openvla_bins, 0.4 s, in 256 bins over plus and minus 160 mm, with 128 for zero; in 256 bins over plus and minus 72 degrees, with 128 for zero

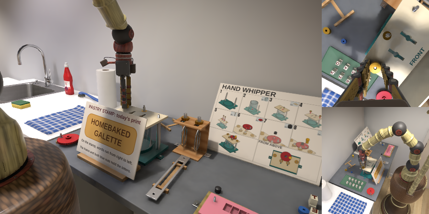R -153 -20 879, -2 95 32, 1 32 -95, 29. Base. Camera 448, 3 -94 -33

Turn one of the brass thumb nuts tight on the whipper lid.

128 128 128 126 203 154 41 128 128 128
